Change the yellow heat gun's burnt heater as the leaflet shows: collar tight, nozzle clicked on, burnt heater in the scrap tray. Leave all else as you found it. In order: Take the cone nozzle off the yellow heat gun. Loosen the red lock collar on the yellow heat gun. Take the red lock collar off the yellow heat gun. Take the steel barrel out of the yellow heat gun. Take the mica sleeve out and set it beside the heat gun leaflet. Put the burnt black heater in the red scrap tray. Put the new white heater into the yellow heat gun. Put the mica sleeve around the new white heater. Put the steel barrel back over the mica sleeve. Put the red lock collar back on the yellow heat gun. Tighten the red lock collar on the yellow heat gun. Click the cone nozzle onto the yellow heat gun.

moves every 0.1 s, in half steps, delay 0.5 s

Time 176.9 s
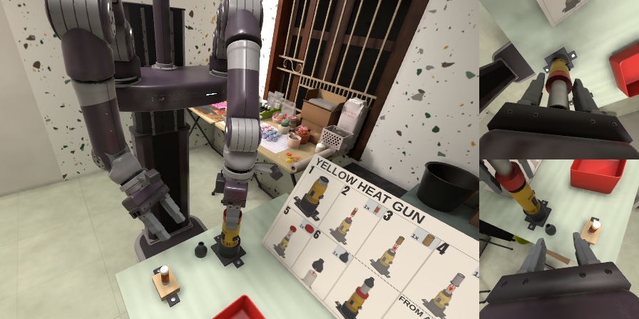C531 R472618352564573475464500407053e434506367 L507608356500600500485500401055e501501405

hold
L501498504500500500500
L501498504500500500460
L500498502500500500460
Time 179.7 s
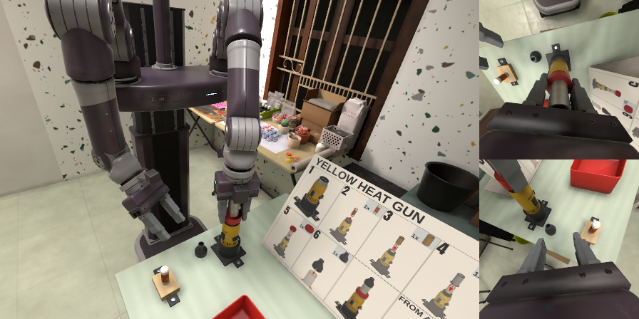C531 R472618352564573475464500407053e434506367 L507607356500600499589501545045e502501405

L501498504502390500500
L501498504502390500500
L501498504502388500500
L500498502502388500500
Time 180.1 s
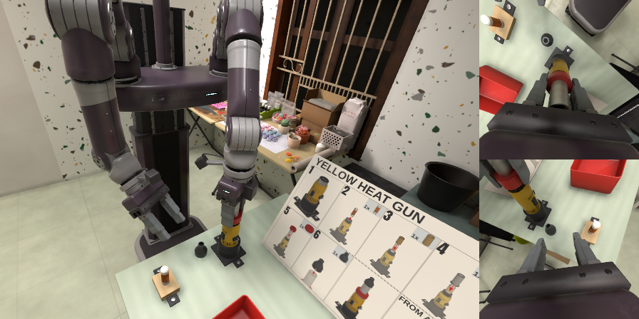C531 R472618352564573475464500407053e434506367 L507607356499600499537501593045e502501405

L500498502502390500500
L500498502502390500500
L500498502502414500500
L500498502502456500500
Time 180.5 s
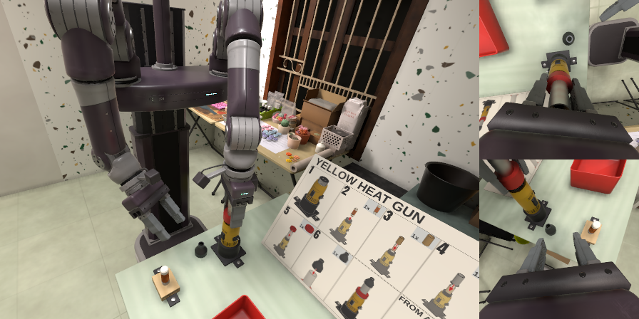C531 R472618352564573475464500407053e434506367 L507607356500600499457501590045e502501405

Le501490490
Le501490490
Le501490490
hold
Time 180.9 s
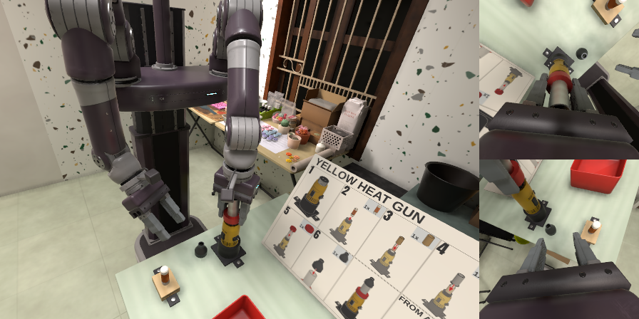C531 R472618352564573475464500407053e434506367 L507607356500600499405500530045e502501405

hold
L500498502500502500510
hold
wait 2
L501498504500524500500
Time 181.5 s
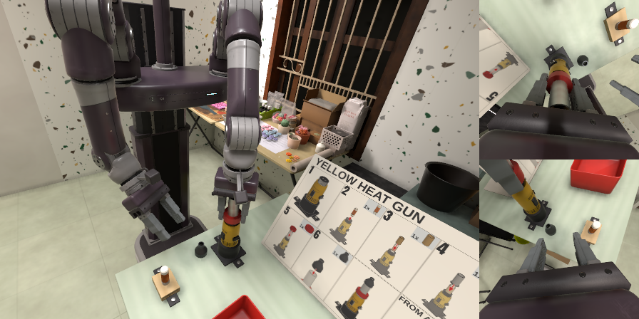C531 R472618352564573475464500407053e434506367 L507607356500600499401500511045e501501405

L501498504500568500500
L501498504500600502500
L500498502500610502500
L500498502500610502500
